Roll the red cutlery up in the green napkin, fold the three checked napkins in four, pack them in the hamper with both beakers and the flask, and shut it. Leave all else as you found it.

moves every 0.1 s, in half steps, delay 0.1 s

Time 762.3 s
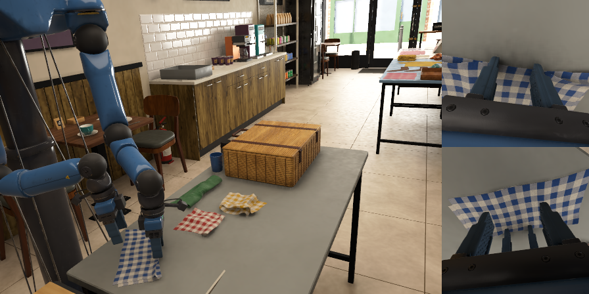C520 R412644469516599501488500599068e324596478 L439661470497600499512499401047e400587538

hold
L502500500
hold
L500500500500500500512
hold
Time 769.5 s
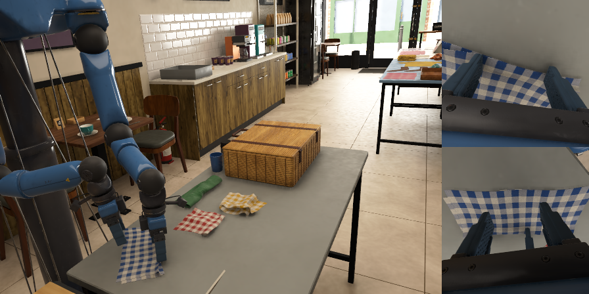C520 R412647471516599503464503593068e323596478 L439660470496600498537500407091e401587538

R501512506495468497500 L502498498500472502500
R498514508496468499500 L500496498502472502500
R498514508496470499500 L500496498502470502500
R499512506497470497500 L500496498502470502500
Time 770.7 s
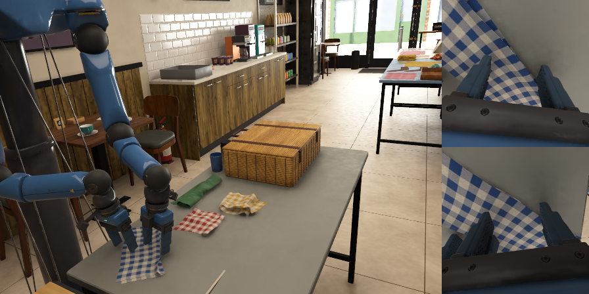C520 R413659474517598504419511557068e323596478 L436659472484599494581509442068e401588541

hold
hold
hold
R500498498503510503500 L498496502498512500500
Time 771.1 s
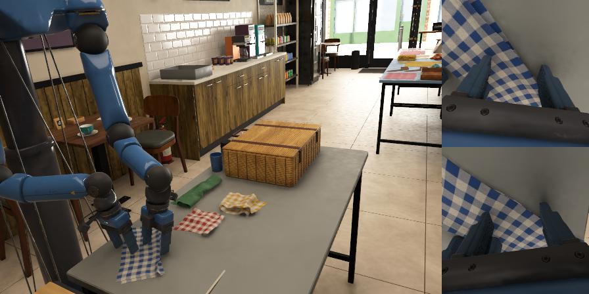C520 R413660474517598504419512558068e323596478 L436660472483598494581510443068e401588541

R500496498507522504500 L498494502495524497500
R502494498507528504500 L497492503493530494500
R503492497507532506500 L497492503491532494500
R503492497507532506500 L498492502491532494500
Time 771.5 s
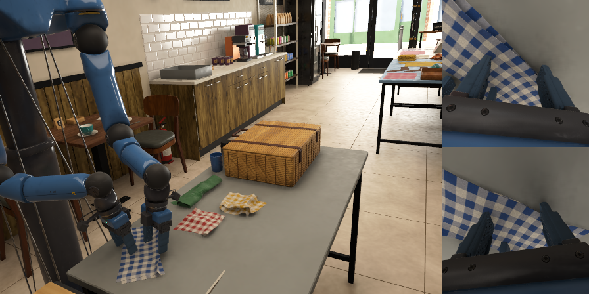C520 R413659474515599506430506571068e324596478 L436658473485599493570506429068e400589542

R503496497507532504500 L497494503493532494500
R502498498505532503500 L497494503495534497500
R502498498503532503500 L498496502497534497500
R501498496502532502500 L497500503498534498500
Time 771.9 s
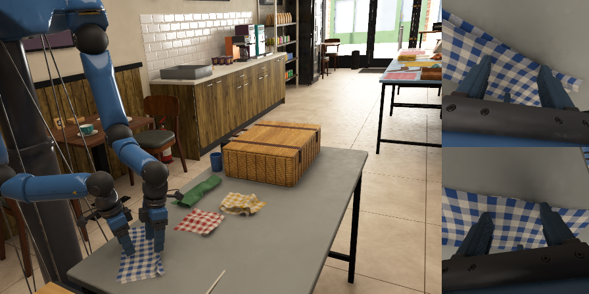C520 R414658473514599507452500588068e326596477 L435657474486599492546499411068e398590544

R501500496500532500500 L497500503500534500500
R501500496500532500500 L499500504500534500500
R501502496500532500500 L499502504500532500500
R500506498500524500500 L499510504500520500500
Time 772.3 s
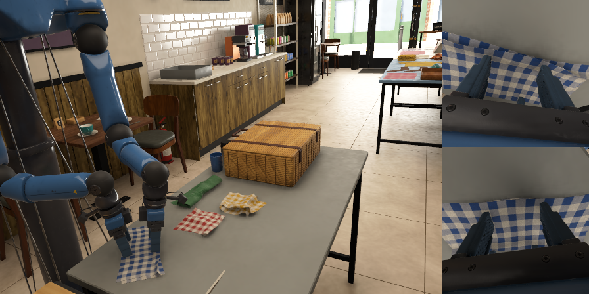C520 R414658472515599504476500597068e326596477 L435657475485599495522499402068e399589543

R500510500500516500500 L500516502500510500500
R500508500
hold
L500500500
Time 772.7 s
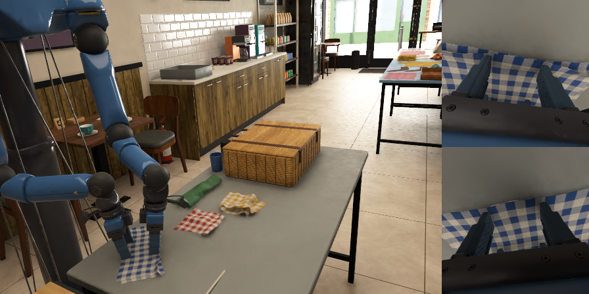C520 R414660472515599503483500598068e326596477 L435659475484599496518499402068e400589543

hold
R500500500
R500502500 L500504500
R500506500 L500508500
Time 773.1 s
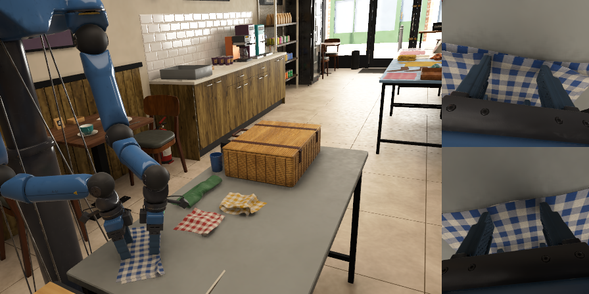C520 R414660472515599503482500598068e326596477 L435660475484599496518499402068e400589543

R500508500 L500508500
R500506500 L500506500
R500506500500500500497 L498506500
R500506500500500500490
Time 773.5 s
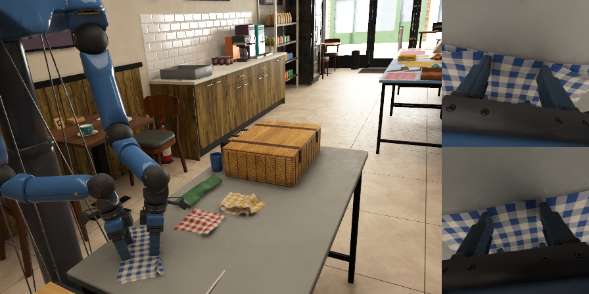C520 R414661472516599503482500598068e326596477 L435661475485599496518499402068e400589542

R500506498500500500490 L500506500
R500506498500500500490
R500506500500500500509
hold
hold
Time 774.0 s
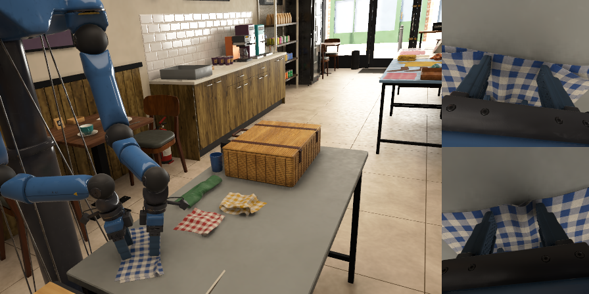C520 R414661472516599503482500598058e326596477 L435661475485599496518499402068e400589542

hold
R500506500500500500494 L500506500500500500493
hold
hold
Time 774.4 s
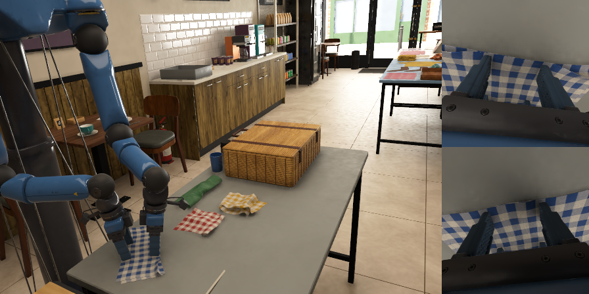C520 R414661472516599503482500598067e326596477 L435661475485599497518500402068e400589542

L500506500498500502504
R498506500500500500497
R498506500500500500490
hold
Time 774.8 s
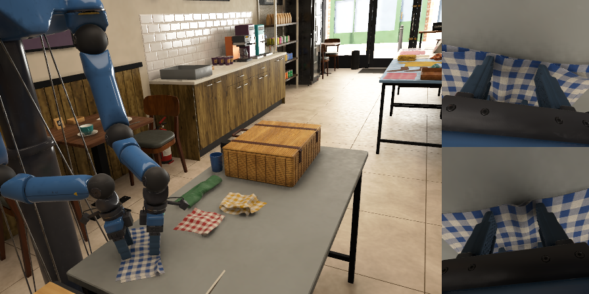C520 R414661472516599503483500598053e326596477 L435661475484599497518499402061e400589542

R500506498500500502509 L500506500500500500497
L500506500498500500492
R500506500500500500500
hold
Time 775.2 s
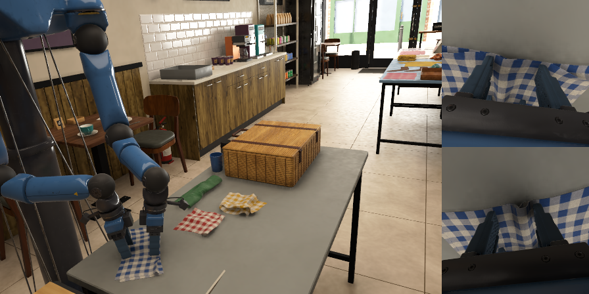C520 R414661472515599503483500598055e326596477 L435661475485599497518499402062e400589542

R498506500500500500494
hold
R500506500500500500493
R500506500500500500504
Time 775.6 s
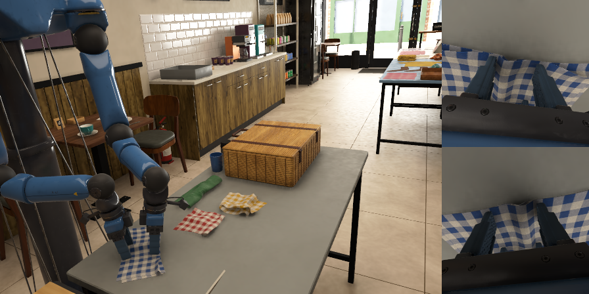C520 R414661472516599503483500598056e326596477 L435661475485599496518499402054e400589542

hold
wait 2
R498506498500500500492 L500506500500500500492
hold
R500506500
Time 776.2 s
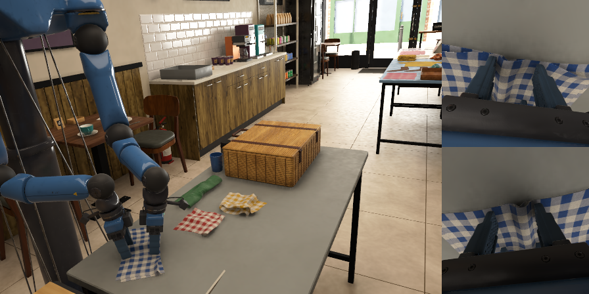C520 R414661472516599503483500598055e326596477 L435661475485599497518500402054e400589542

hold
hold
R498506498500500502497 L500506500498500502497
hold
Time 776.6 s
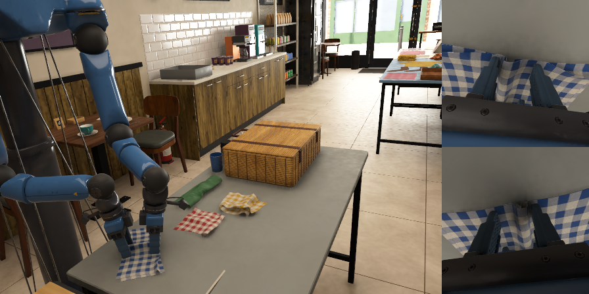C520 R414661472516599503483500598044e326596477 L434661475485599496518499402044e400589542

R500506500500500500500 L500506500500500500500
hold
hold
R500506500500500500490 L500506500500500502490
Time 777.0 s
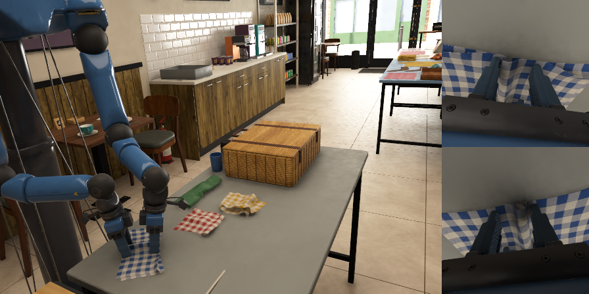C520 R414661472516599503483500598044e326596477 L434661475485599497517499402044e400589542

R500506500500500500490 L500506500500500502490
R498506498500500500496 L500506500498500500496
hold
hold
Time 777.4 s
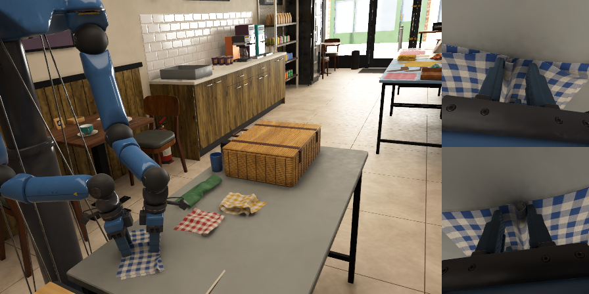C520 R414661472516599503483500598034e326596477 L434661475485599496517499402034e400589542

R500506500
hold
hold
R500506500500500500490 L500506500500500502490
R500506500500500500490 L500506500500500502490
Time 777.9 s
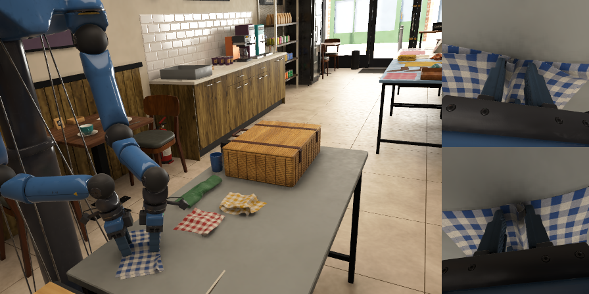C520 R414661472516599503483500598030e326596477 L434661475485599496517499402030e400589542

R498506500500500500495 L502506500500500500495
hold
hold
hold
L500506500500500500497
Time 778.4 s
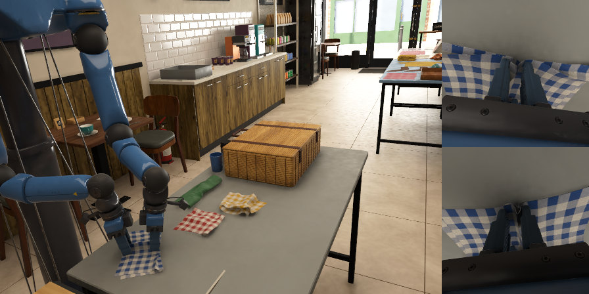C520 R414661472516599503483500599020e326596477 L435661475485599496517499402016e400589542

R500506498500500502497
hold
hold
R498506500500500500493 L500506500500500502493
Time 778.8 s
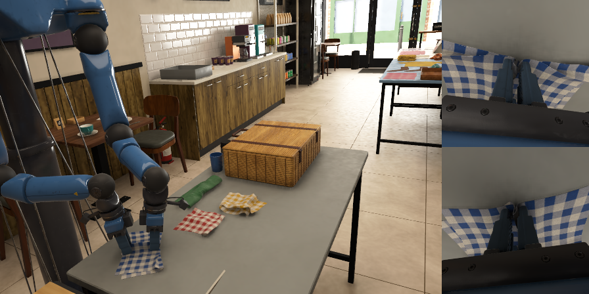C520 R414661472516599502483500598013e326596477 L435661475485599497517499402013e400589542

R498506500500500500493 L500506500500500502493
hold
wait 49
R498496500 L500496502
R498488500 L500488502
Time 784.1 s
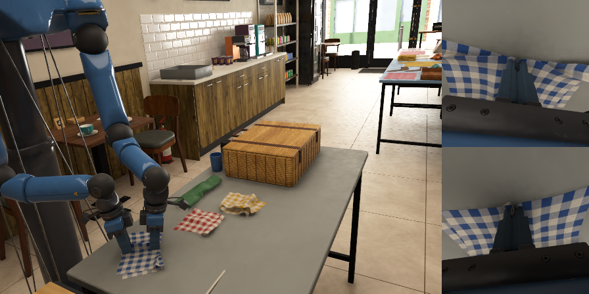C520 R414661472516599502483500599004e326596477 L435661475484599496517499402005e400589542

R500482500500500500495 L500482500
R500478502 L500478502
R500474502 L497476503
R498474502500498500500 L497474503500498500500
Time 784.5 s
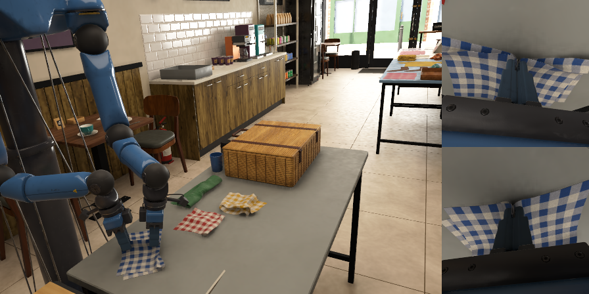C520 R414656472516599502483500599003e325596477 L435657475484599496517499402004e399589543

R498472502 L500470502
R500468500500498500500 L500468502500498500500
R500464500500496500500 L497466503500496500500
R498462500500494500500 L497462505500494500500
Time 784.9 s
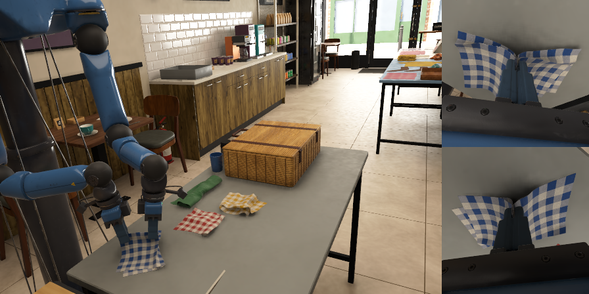C520 R414650472516599503481500598003e325596477 L434650475484599496519499402004e398590544

R496462501500494500500 L495460505500494500500
R495460503500492500500 L494460507500492500500
R491460504500488500500 L489460512500488500500
R489460506498484500500 L486462517500486500500
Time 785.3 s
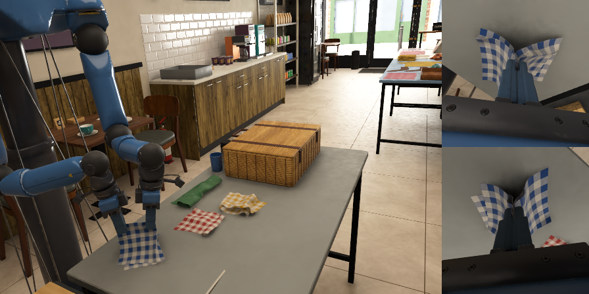C520 R413642472516599503477500597003e325596477 L433642477485599495524498403004e397591546

R483462511498480500500 L479462524498482500500
R479464514496476499500 L473464531496476499500
R476468515496474499500 L468468534496472499500
R476472517496472499500 L468472536496472499500
